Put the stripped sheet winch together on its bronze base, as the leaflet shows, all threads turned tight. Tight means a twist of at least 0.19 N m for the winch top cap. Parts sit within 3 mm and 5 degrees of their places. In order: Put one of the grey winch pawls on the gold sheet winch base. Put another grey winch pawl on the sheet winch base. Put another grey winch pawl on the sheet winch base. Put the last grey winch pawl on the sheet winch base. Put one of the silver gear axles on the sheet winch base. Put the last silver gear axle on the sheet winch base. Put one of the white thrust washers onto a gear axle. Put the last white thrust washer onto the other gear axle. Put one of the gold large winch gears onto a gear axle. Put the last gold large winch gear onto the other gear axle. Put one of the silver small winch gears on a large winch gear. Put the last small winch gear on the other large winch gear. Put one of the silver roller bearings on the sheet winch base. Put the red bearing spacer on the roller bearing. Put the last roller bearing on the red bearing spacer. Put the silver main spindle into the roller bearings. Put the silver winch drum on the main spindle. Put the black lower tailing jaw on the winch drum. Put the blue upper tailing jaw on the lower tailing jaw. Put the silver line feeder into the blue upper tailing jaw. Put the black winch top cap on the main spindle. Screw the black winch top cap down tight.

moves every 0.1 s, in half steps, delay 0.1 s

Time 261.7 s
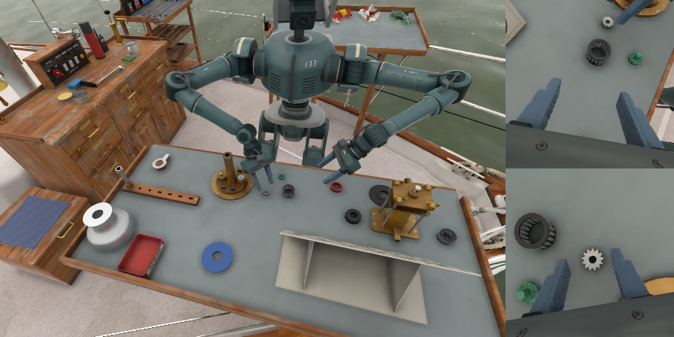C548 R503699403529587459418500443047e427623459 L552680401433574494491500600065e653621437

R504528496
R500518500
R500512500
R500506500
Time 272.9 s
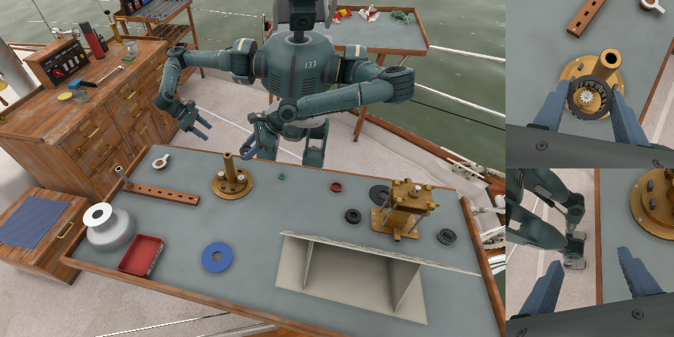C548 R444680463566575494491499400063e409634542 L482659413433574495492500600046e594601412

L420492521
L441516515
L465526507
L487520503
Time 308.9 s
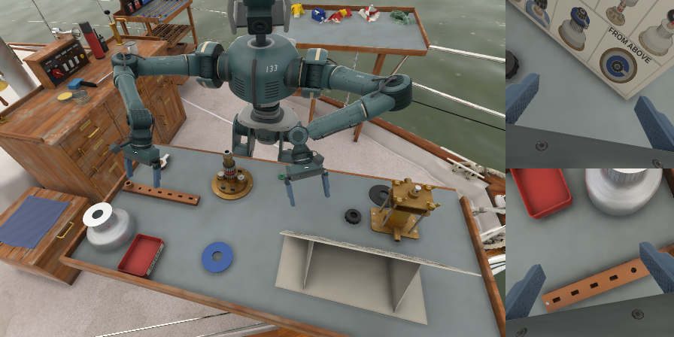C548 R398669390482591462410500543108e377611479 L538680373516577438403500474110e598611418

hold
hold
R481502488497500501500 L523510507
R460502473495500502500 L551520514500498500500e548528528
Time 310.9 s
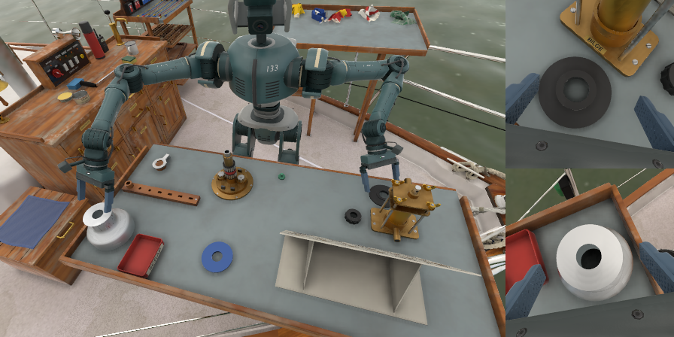C548 R363671368475582448410500543108e380618471 L611697397517577438404500474110e633634496

hold
hold
R496510489
R495520479 L500500500
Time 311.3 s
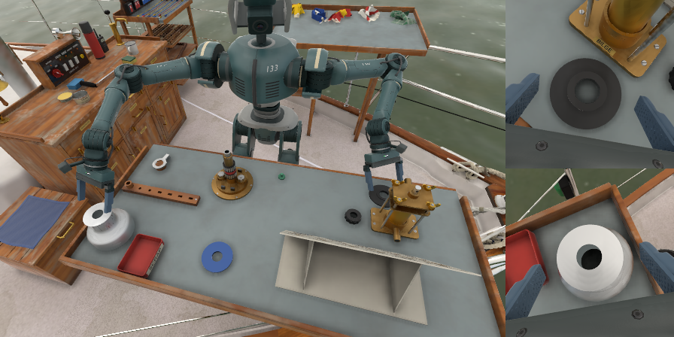C548 R363671368475582448410500543108e380618471 L613697397517576438403500474110e632634498

R495526479
R496526485
R497528492
R499530497
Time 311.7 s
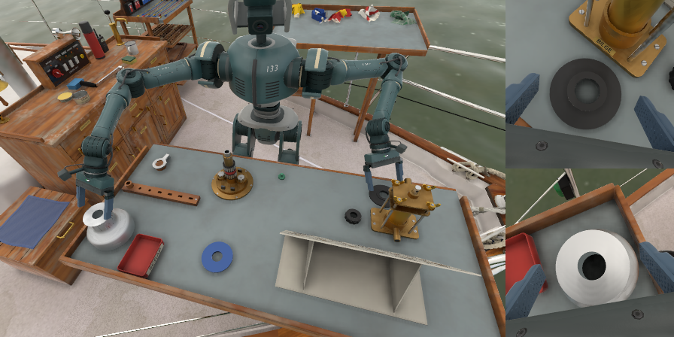C548 R362675364476582449410500543108e383621467 L613697397517576438403500474110e632634498

R500526500
R500518500
R500510500
hold
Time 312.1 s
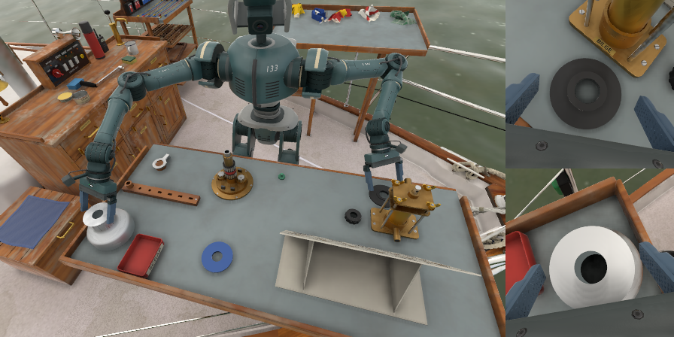C548 R362681364476582448410500543108e383623466 L613697397517576438403500474110e632634498

hold
R500500500500500500470
hold
hold
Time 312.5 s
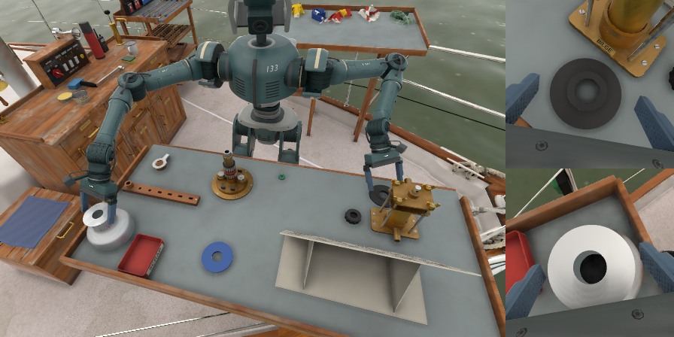C548 R362681364475582448410500543104e383623466 L613697397517576438403500474110e632634498

hold
hold
hold
R500496500
R502478501
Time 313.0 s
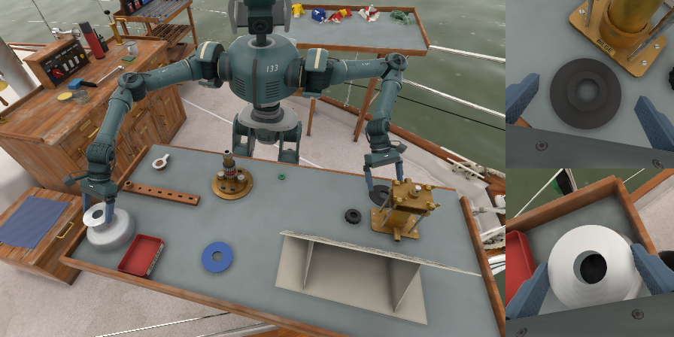C548 R362681364475582448410500543090e383623466 L613697397517576438403500474110e632634498

R505456503
R519426507
R537412516
R557412528
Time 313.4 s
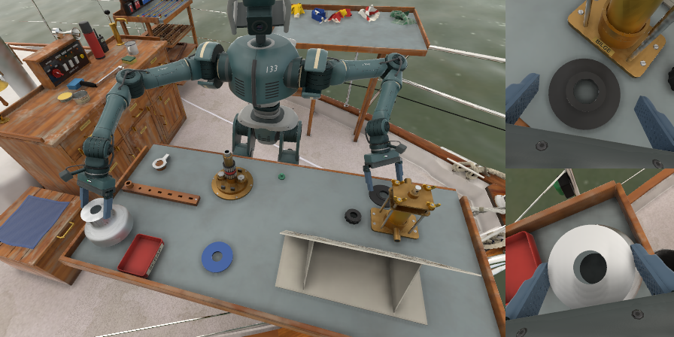C548 R364673365476583449410499543090e382620467 L613697397517576438403500474110e632634498

R570422535e488454532
R582434538e490458533
R586444543e492466530
R590450544e495472524
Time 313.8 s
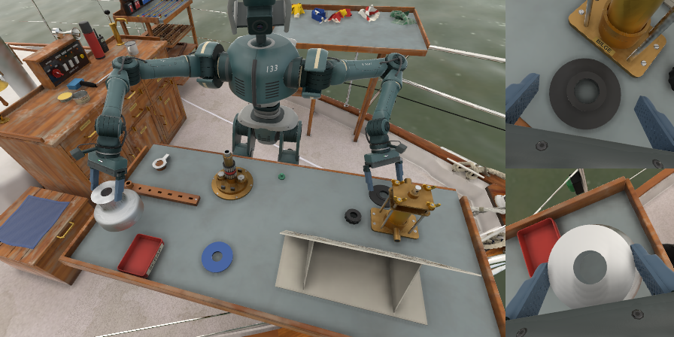C548 R379659372475582449410499543090e380612473 L613697397517576438403500474110e632634498

R590452544498500499500e499472520
R590452544e502472514
R590450544e506468510
R590450544
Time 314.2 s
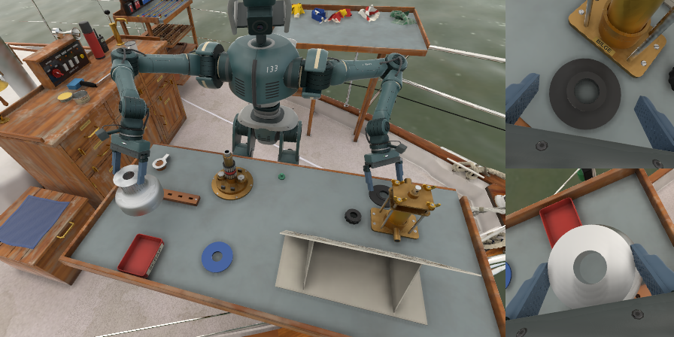C548 R397651381476582449410500543090e380606478 L613697397517576438403500474110e632634498

R591452545
R590452544
R591452545
R590452544
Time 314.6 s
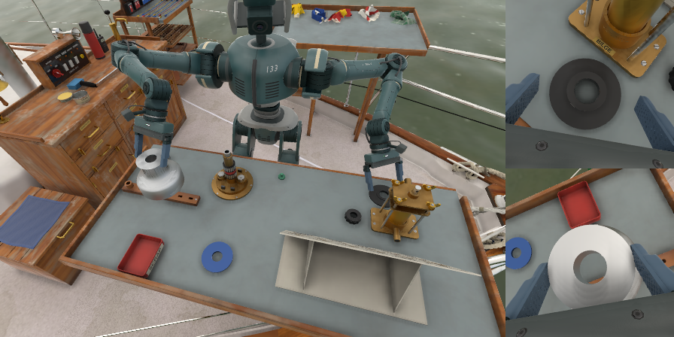C548 R415642390476582449410500543090e382600478 L613697397517576438403500474110e632634498

R592452543e530456488
R591454543e536454486
R590454544e539456484
R589458546e542458483
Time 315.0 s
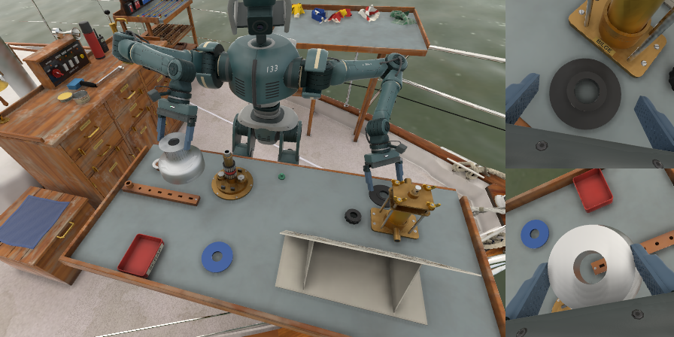C548 R434634399476582449410500543090e388592475 L613697397517576438403500474110e632634498

R591462545e547456481
R593468546e553456479
R593474546e557458479
R587488545e559464480
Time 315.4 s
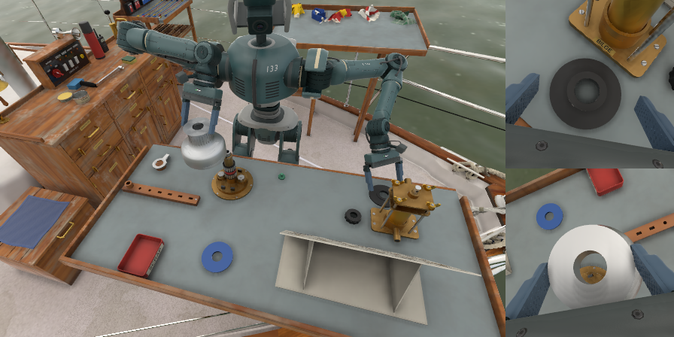C548 R453628408476582449410500543090e398583471 L613697397517576438403500474110e632634498

R577502538e554472480
R552518526e540486482
R530530517e524498483
R512538508e510506485
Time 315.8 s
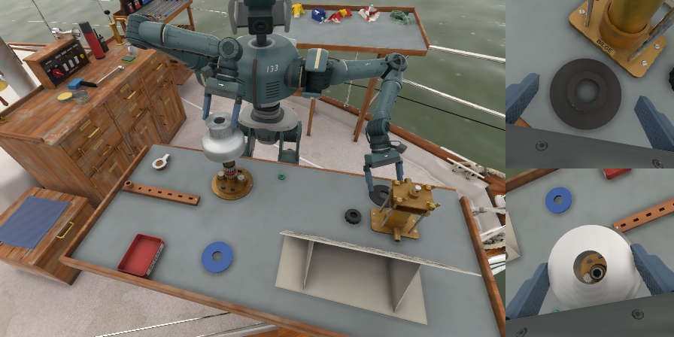C548 R467630415476582449409500542090e409577466 L613697397517576438403500474110e632634498

R503538504e504508487
R499536502e504510488
R501534503e504510488
R501526503e505508489
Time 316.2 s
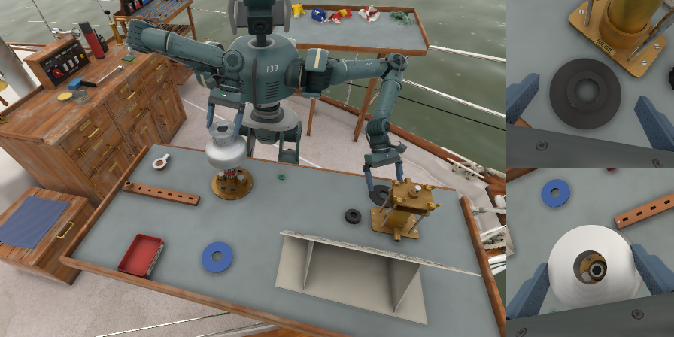C548 R468640416476582448409500542090e410579463 L613697397517576438403500474110e632634498

R501516503e504504493
R501504503e504500497
Re502498501
hold
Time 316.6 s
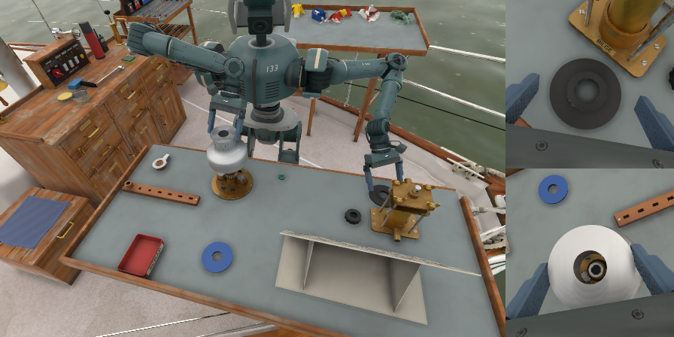C548 R468644416476582449409500542090e410581461 L613697397517576438403500474110e632634498

hold
R500504500
R500518500
R499534502
R501540503
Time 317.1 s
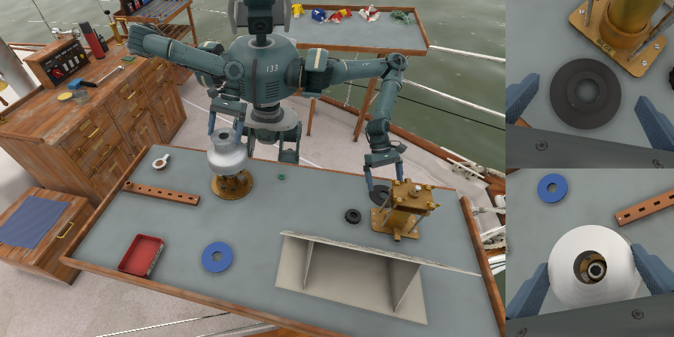C548 R468647415476582448409500542090e410582460 L613697397517576438403500474110e632634498

R501540503
R501536503
R501528503
R500518504e507504495
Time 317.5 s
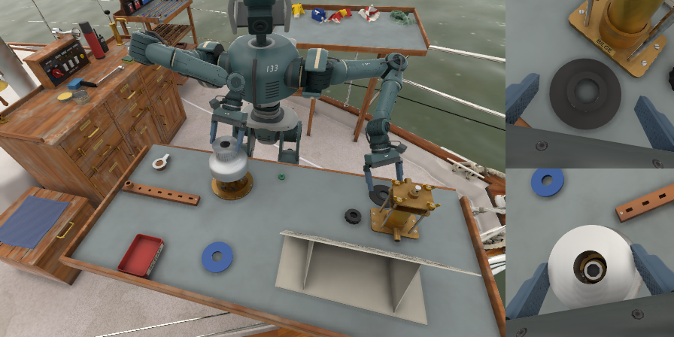C548 R468657415476582449409500542090e411586456 L613697397517576438403500474110e632634498

R501506503e507498499
Re504496502
hold
R501492503
R501492503497500501500
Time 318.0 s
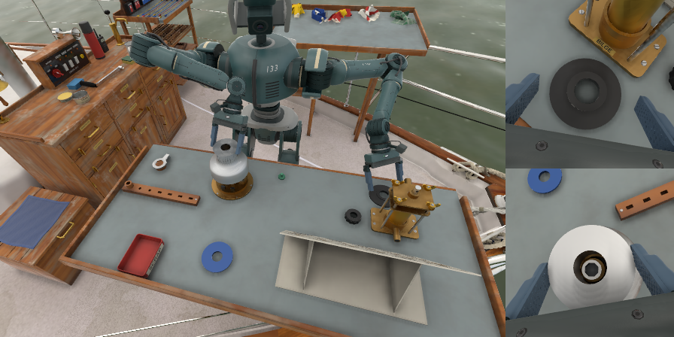C548 R468659415476582449409500542090e412586455 L613697397517576438403500474110e632634498

hold
R501496503
R501500503
R503504504
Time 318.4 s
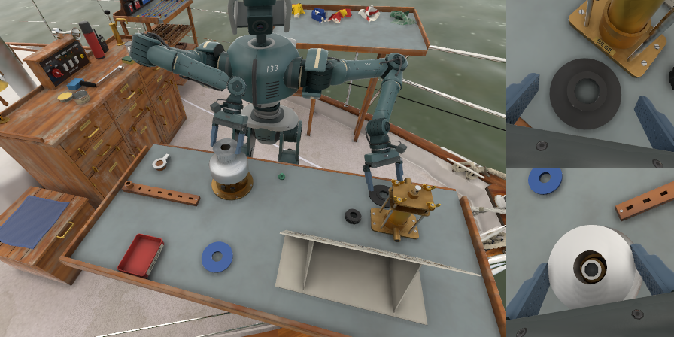C548 R468659415476582448409500543090e412586455 L613697397517576438403500474110e632634498

R504506502
R501506503
R499506502
R501506503
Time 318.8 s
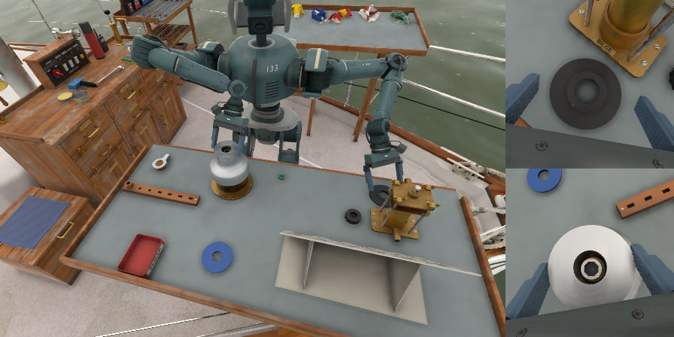C548 R468662416476582448409500542090e413587454 L613697397517576438403500474110e632634498

R501506503
R501504503
R501504503
R501504503
